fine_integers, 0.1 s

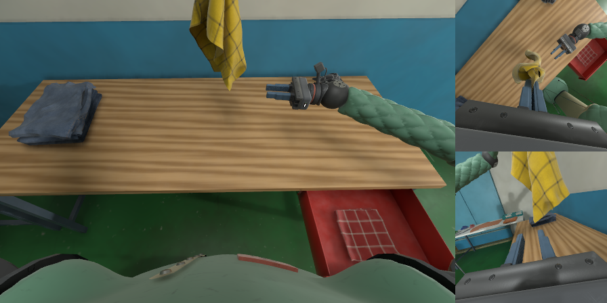R 664 -142 1090, 8 100 2, 100 -8 0, 28. L 709 46 1426, 13 -22 -97, -85 -52 0, 2. Base. Head 0 54. Camera 135 -2 1495, 58 0 -82, 0 -100 0
66432,-14233,109035,-12521,-11576,-12752,2831,70945,4575,142553,26159,-14611,3416,227,0,0,0,-9,9491

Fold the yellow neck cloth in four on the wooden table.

66265,-13004,108940,-11698,-10857,-13203,2831,71046,4529,143149,25301,-15870,3283,0,2,9,4,-9,9465
